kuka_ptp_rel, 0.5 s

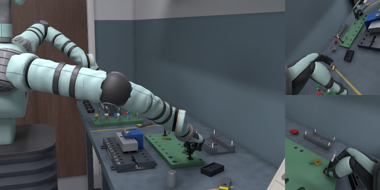R joints 77 44 -96 65 90 -19 59, 642 -144 45, 0 46 -89, 100 0 0, 0, tips 12 29 105, 14 44 106, 6 37 59. L joints 105 97 -123 127 65 -35 65, 426 323 155, 0 0 -100, -97 25 -1, 79, tips 13 6 104, 20 -85 105, 6 -86 105. Torso joints 311. Base. Camera 157 -1240 500, 26 94 -20, 96 -27 -1

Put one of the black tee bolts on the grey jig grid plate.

R: PTP_REL {A1 1.10, A2 1.17, A3 0.00, A4 1.72, A5 -0.48, A6 -0.98, A7 1.60}
R: GRIP(0.3)
R: SET_index({index_x 0.2, index_y 1.3, index_z 0.3})
R: SET_middle({middle_x 0.0, middle_y 0.1, middle_z -3.6})
L: GRIP(79.7)
